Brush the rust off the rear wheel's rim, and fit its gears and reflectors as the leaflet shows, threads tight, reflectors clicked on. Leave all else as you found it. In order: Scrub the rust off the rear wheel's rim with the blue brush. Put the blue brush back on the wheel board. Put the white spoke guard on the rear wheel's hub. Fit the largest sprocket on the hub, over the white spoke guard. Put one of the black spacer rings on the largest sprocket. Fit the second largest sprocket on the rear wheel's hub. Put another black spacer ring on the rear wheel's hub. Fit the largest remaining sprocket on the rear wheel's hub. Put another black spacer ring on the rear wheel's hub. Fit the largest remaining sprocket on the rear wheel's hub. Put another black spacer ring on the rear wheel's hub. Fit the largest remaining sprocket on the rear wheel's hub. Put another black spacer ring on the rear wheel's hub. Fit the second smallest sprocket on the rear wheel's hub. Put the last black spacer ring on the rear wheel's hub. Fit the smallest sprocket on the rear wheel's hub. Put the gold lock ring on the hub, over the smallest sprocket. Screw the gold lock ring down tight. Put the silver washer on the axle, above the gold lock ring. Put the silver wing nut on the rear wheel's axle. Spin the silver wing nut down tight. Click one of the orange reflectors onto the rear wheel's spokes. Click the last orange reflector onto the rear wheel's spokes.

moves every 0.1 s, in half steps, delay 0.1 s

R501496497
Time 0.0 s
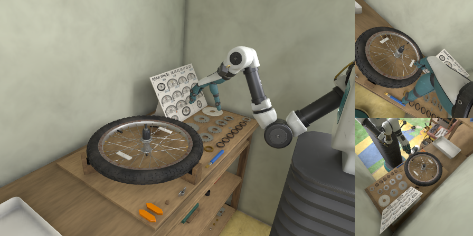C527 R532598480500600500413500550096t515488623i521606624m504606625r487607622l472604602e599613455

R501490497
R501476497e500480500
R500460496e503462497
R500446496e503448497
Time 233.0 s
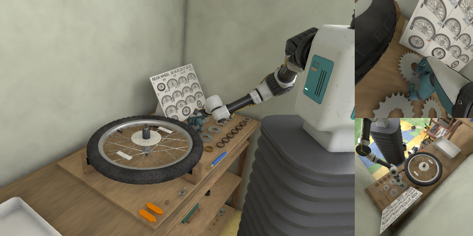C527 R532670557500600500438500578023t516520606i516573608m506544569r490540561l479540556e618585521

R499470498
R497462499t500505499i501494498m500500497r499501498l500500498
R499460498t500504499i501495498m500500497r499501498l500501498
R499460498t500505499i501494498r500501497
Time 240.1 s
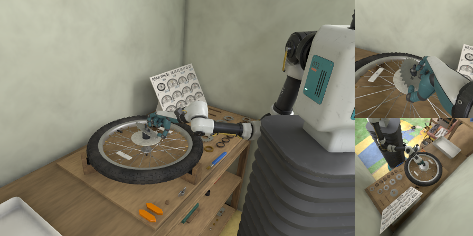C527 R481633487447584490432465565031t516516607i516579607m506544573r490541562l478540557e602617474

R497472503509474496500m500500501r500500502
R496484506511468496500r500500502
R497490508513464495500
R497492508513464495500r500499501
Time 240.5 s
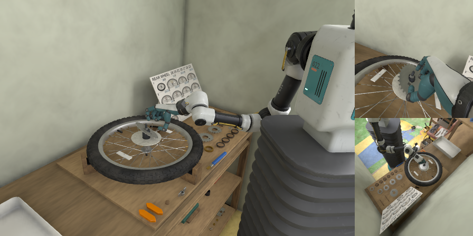C527 R480628488452587486420463547031t516516607i516579607m506544574r490541565l478539559e602613486

R496492506513464495500r500499501
R496490506513464495500
R496490506513464495500
R497490508513464495500
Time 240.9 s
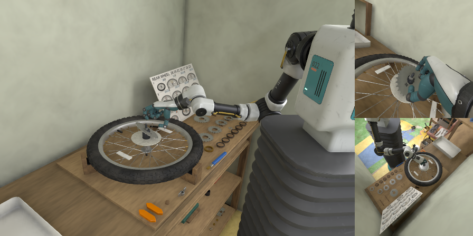C527 R480627490460590483409463521031t516516607i516579607m506544574r490540566l478539559e600607498

R497490508513464495500
R496490506512464493500
R496490506512464493500
R496490506513464495500
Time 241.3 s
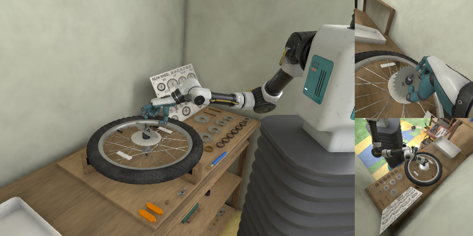C527 R479626492468593482406467493031t516516607i516579607m506544574r490540566l478539559e596599509

R496492506513466495500
R496492506513466495500
R496490506513464495500
R498490505513464495500
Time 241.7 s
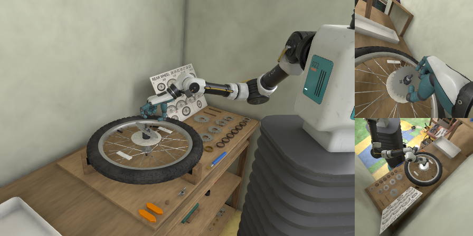C527 R479625494476596485410472466031t516516607i516579607m506544574r490540566l478539559e590593514

R498492505513468495500
R497492503511472496500
R497492499506482498500
hold
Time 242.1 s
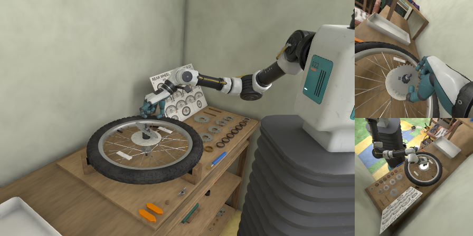C527 R478624495482598488420478445031t516516607i516579607m506544574r490540566l478539559e584591514

hold
hold
hold
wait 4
R502500499
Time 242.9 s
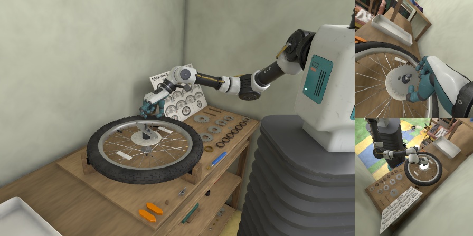C527 R478624495482598488420479444031t516516607i516579607m506544574r490540566l478539559e584591514

hold
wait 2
Rt500500501i500501502m500500501
Rt501496508i501506510m499501511
Rt503487515i502517517m498513534
